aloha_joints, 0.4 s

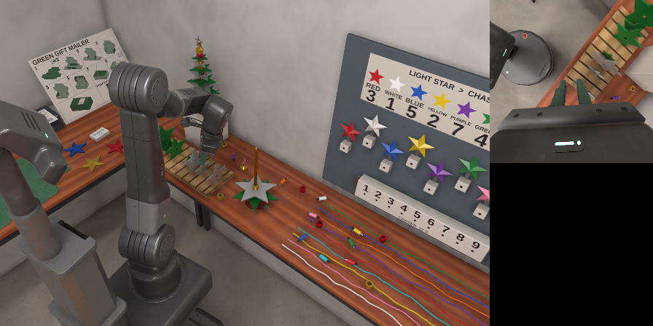R joints -13 21 98 20 64 58, 431 93 179, -9 30 -95, 82 56 10, 20. Torso joints 427. Base. Camera -365 -581 1112, 62 39 -68, 53 -85 0
[-0.223, 0.359, 1.709, 0.356, 1.119, 1.013, 0.18, 0.427, 0.000, 0.000, 0.000]

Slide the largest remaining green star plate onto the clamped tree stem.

[-0.492, 0.496, 1.492, 0.248, 1.186, 1.030, 0.18, 0.427, 0.000, 0.000, 0.000]
